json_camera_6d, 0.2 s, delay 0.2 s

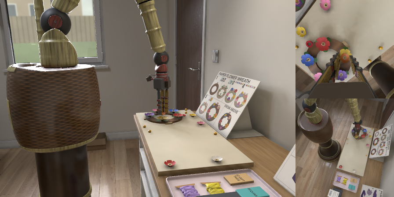R 77 63 1312, 3 97 23, -54 21 -81, 32. Base. Camera 445, -2 -97 -22
{"arm": {"position": [0.077, 0.063, 1.312], "rotation": [0.840, 0.101, -0.534, -0.543, 0.207, -0.814], "gripper": 0.032}, "base": [0.000, 0.000, 0.000]}

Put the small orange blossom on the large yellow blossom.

{"arm": {"position": [0.079, 0.065, 1.311], "rotation": [0.840, 0.100, -0.534, -0.542, 0.206, -0.814], "gripper": 0.032}, "base": [0.000, 0.000, 0.000]}
